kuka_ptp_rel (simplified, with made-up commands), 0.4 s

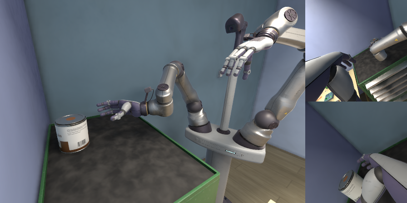R joints -13 39 80 70 -74 19, 689 -335 133, 95 -26 -14, -27 -96 -3, 106, tips 16 -27 127, 30 130 128, 5 131 128, -19 131 124. L joints -51 -3 99 -33 56 37, 383 66 289, 12 -18 -98, -92 34 -18, 106, tips 17 20 132, 29 -123 132, 5 -124 133, -18 -124 129. Camera 993 139 343, -76 -58 -29, -61 80 1

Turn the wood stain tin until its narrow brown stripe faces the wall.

R: PTP_REL {A1 3.34, A2 5.69, A3 -6.59, A4 3.77, A5 -3.99, A6 -3.48}
L: PTP_REL {A1 -0.05, A2 -0.03, A3 0.03, A4 -0.03, A5 0.02, A6 0.05}
